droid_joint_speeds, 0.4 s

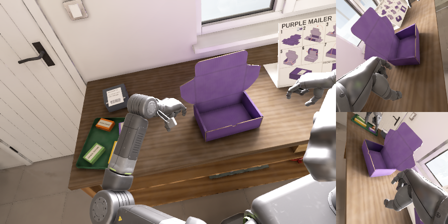R joints 51 95 -36 129 97 -48 -1, 404 -299 146, 11 8 -99, 79 60 14, 33, tips 15 14 124, 15 80 125, 6 44 74, -10 40 66, -21 39 60. L joints 70 45 -44 101 85 -78 -17, 523 159 133, 5 -4 -100, -46 89 -6, 51, tips 15 -2 125, 15 -92 125, 7 -44 74, -10 -41 66, -22 -39 59. Torso joints 196. Base. Camera 37 274 770, 65 -12 -75, -33 -93 -14

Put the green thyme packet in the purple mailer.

[0.00, 0.00, 0.00, 0.00, 0.00, 0.00, 0.00, 0.65, 0.000, 0.000, 0.000, 0.000, 0.000, 0.000, 0.000, 0.000, 0.000, 0.000, 0.000, 0.000, 0.000, 0.000, 0.000, -0.33, 0.50, 0.27, -0.23, 0.07, 0.44, -0.17, 0.45, 0.000, 0.000, 0.000, 0.000, 0.000, 0.000, 0.000, 0.000, 0.000, 0.000, 0.000, 0.000, 0.000, 0.000, 0.000, -0.001, 0.000, 0.000, 0.000]
